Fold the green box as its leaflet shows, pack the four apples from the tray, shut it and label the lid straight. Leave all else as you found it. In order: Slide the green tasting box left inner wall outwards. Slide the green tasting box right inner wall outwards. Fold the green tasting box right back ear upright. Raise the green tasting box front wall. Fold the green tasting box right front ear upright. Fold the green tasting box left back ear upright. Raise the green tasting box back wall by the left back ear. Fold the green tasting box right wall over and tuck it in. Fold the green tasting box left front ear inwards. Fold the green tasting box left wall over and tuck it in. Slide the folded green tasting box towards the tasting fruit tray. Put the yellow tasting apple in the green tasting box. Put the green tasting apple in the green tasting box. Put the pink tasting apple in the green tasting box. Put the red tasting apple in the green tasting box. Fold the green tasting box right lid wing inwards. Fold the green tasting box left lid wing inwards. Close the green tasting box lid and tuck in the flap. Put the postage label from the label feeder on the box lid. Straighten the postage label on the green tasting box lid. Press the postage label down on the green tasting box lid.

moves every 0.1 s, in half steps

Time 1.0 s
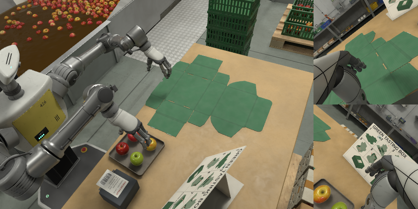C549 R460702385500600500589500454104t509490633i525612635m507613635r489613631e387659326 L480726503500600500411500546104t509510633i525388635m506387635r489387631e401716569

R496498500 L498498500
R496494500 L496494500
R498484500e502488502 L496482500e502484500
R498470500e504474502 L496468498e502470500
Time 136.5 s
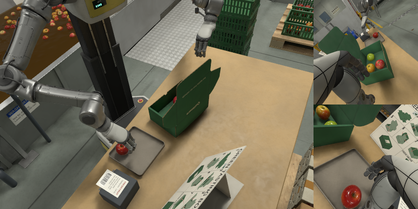C549 R439732397483598509594519470081t511503634i525599636m507600636r489600632e343652424 L538701511497600494544507590043t514479634i525419636m506420635r488419631e529667618

R499534514t500503500i500498500m500497500r500498499
R496568524t501506500i500495500m500493500r500495499
R492578521t502509500i500492500m500490500r500492500
R491564513t502511500i500490500m500490500r500490500
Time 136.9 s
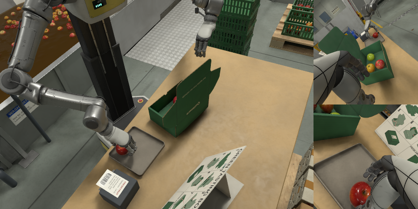C549 R439745401483598509594519470066t512510634i525593636m507591636r489593631e345658427 L538701511497600494544507590043t514479634i525419636m506420635r488419631e529667618

R493540507t502511500i500490500m500490500r500489500
Rt500498500i500490500m500489500r500489500
Ri500490500m500499500r500494500
Rt500505499i500500499m500500499r500497500
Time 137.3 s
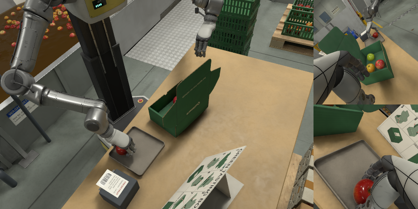C549 R438749401483598509594519470057t512510634i525581636m507584636r489582631e345661429 L538701511497600494544507590043t514479634i525419636m506420635r488419631e529667618

Rt501515499i500500499
Rt502519498i500499499m500497499
Rt501513499i499495499m500495499
Rt501513499i499491499m500490499r500497500
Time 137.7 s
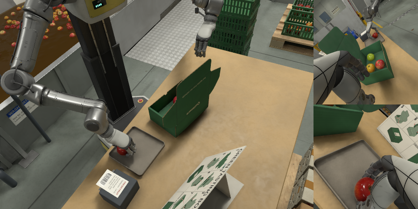C549 R438749401483598509594519470053t513516634i525585635m507587635r489581631e345661429 L538701511497600494544507590043t514479634i525419636m506420635r488419631e529667618

Rt501513499i499490499
Rt501513498
R498494502t501515498i500493499m499493498
R498472502t501515498
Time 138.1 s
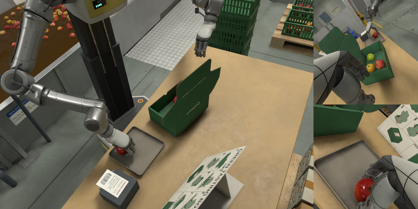C549 R438748401483598509594519470053t513515634i525583635m506585636r489579631e345661429 L538701511497600494544507590043t514479634i525419636m506420635r488419631e529667618

R500444502t501515498
R502416504500498500500t501515498
R509404511500496500500t501515498
R529418531500486498500t501515498
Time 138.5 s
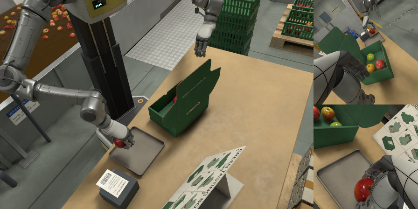C549 R440731402484598508594518472052t513515634i525582635m506585635r489579631e342654425 L538701511497600494544507590043t514479634i525419636m506420635r488419631e529667618

R549442551500476498500t501515498
R568466569500468496500t501515498
R579478578501464494500t501515498
R582484585501462494500t501515498
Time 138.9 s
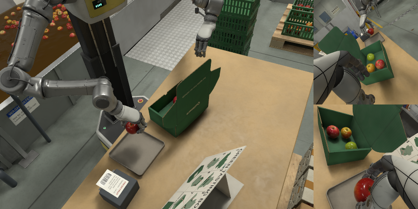C549 R454725416485599504599515495052t513515634i525582635m506585635r489579631e349653422 L538701511497600494544507590043t514479634i525419636m506420635r488419631e529667618

R580484582501464494500t501515498
R570482583503468494500t501515498
R556476582502474496500t501515498
R530470577500488498500t501515498i499494499
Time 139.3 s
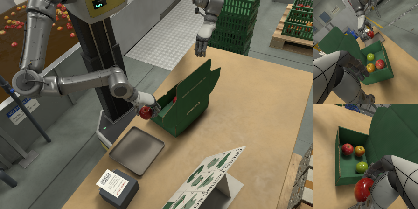C549 R468721433487599502598512516052t513515634i525583635m506585635r489579631e362657421 L539701511497600494544507590043t514479634i525419636m506420635r488419631e529667618

R511472573t500515498
R531488571500490498500t500515498
R564508569500474496500t500515499m501493499r500498500
R580526564503466494500t500515499
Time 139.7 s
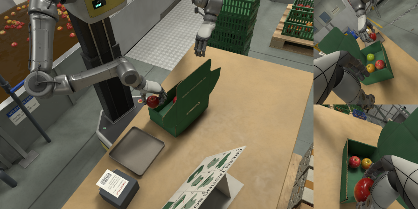C549 R477720448489599500595511528053t513515634i525583635m507585635r489579631e371662423 L538701511497600494544507590043t514479634i525419636m506420635r488419631e529667618

R573540557503470494500t500515498
R548562539500480496500t500515498
R526580523500488498500t500515498
R507592511500494498500t500515498
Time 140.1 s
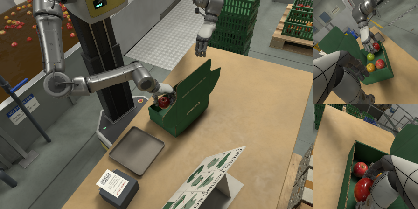C549 R488734455490600500591509541053t513515634i525583635m507585636r489578631e384667427 L539701511497600493544507590043t514479634i525419636m506420635r488419631e529667618

R498590504t500515498
R494574499t500515498
R496550498t500515498
R496526500t500515498
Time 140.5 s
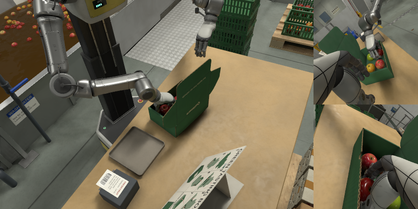C549 R487748456491600500591508541053t513515634i525583635m507585636r489578631e386673433 L539701511497600494544507590043t514479634i525419636m506420635r488419631e529667618

Rt500515498
Rt500515498
Rt500515498
Rt500511499i499495500m500494499
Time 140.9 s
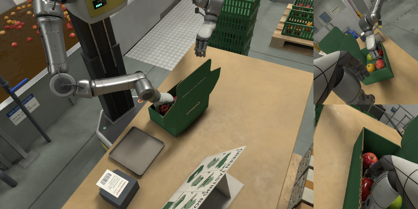C549 R487748456491600500591508541053t513515634i525583635m507585636r489578631e386674433 L539701511497600493544507590043t514479634i525419636m506420635r488419631e529667618

R498498500t500504500i500498500m500498500r500499500
Rt500499500i500501500m500501500r500501500
R498496500
R498492500i500501500m500501500r500501500
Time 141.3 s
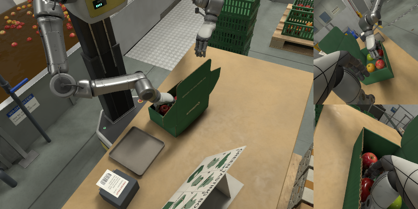C549 R487748455491600500591508541056t512513634i525584635m507587636r489579632e386673433 L539701511497600493544507590043t514479634i525419636m506420635r488419631e529667618

R498474500t500499500i500501500m500501500r500502500e501486486
R498452500t500497500i500503500m500503500r500503500
R498426500t499494500i500507500m500506500r500508500
R496410500t499493499i500510500m500508499r500514500
